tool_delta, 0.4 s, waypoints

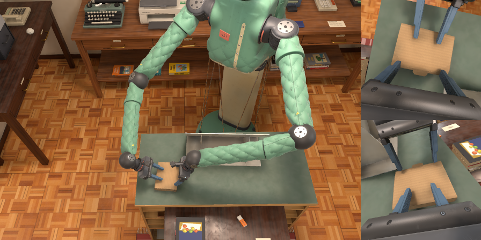R -156 1547 742, 76 64 -7, -9 0 -100, 50. L -65 1543 733, -43 90 3, 9 0 100, 100. Base. Camera 2451, -3 82 58, 100 3 0

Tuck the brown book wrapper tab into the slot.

R498499502500499500500 L487501484500467500430 B500500500
